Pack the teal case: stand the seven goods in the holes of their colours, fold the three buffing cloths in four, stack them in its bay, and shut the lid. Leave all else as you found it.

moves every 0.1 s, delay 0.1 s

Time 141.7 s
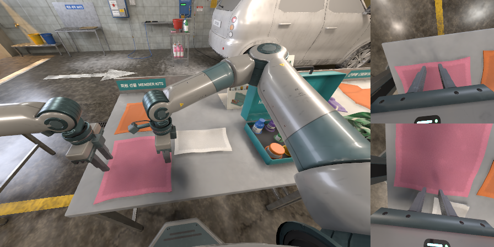C544 R483619320501600500484500599040e561534348 L423619310500600500484500599040e348541273 E493545

R501506499 L501506498
R501509499500500501500 L501509498
R501509499 L501510498
R501509499 L501509498499500500500
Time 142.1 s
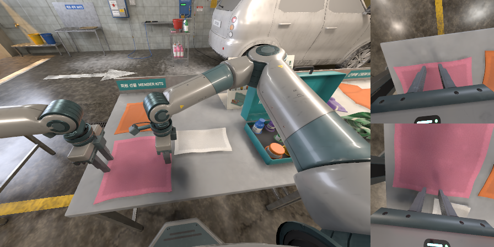C544 R483621320500600500484500599040e561535348 L423621310500600500484500599040e347541273 E493545

R501509498 L502508499
L501505499e502499503
R501503499 Le502498502
L501501499
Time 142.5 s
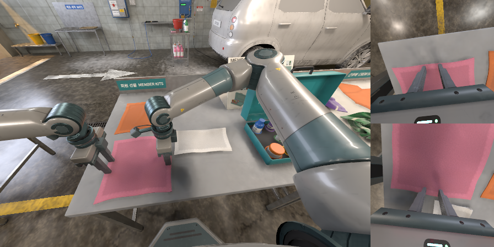C544 R483623320500600500484500599040e561537348 L423623310500600499484501599040e348543274 E493545

hold
hold
hold
R501501499500500500495 L501501499500500500495
hold
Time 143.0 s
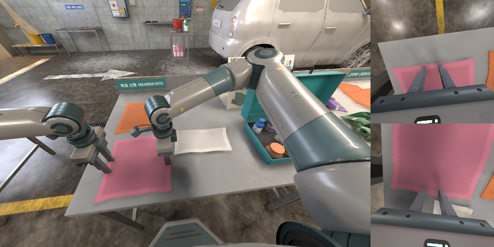C544 R483623320500600500484500599040e561537349 L423623310500600500484500599040e348542274 E493545

R501501499500500500495
L501501499500500500495
R501501499500500500495
L501501499500500500495
